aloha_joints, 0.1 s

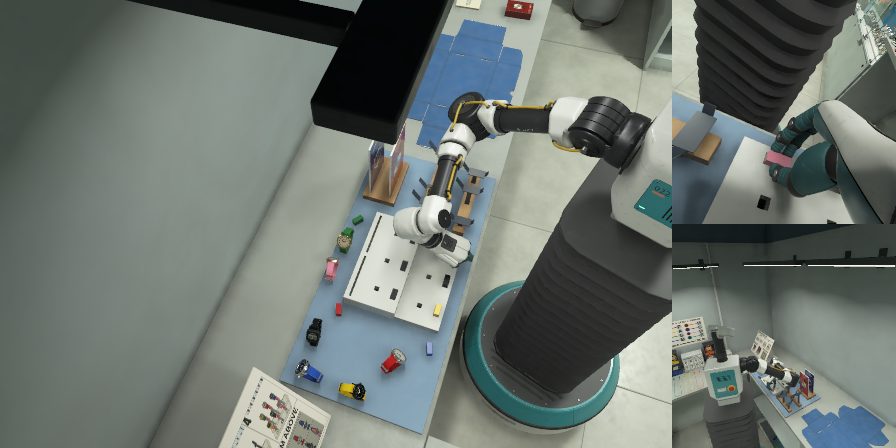R joints -15 58 114 95 -96 -78, 213 -338 56, -24 -4 -97, -26 97 3, 11, tips 15 34 124, 24 59 126, 6 60 124, -10 43 56, -22 41 51. Torso joints 450. Base. Camera 870 -93 1397, -34 -36 -87, -63 77 -7
[-0.264, 1.011, 1.997, 1.650, -1.683, -1.366, 0.11, 0.015, 0.034, 0.124, 0.024, 0.059, 0.126, 0.006, 0.060, 0.124, -0.010, 0.043, 0.056, -0.022, 0.041, 0.051, 0.450, 0.000, 0.000, 0.000]

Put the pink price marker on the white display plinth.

[-0.264, 1.010, 1.997, 1.650, -1.683, -1.366, 0.17, 0.015, 0.030, 0.124, 0.024, 0.063, 0.126, 0.006, 0.064, 0.124, -0.010, 0.042, 0.056, -0.021, 0.041, 0.051, 0.450, 0.000, 0.000, 0.000]
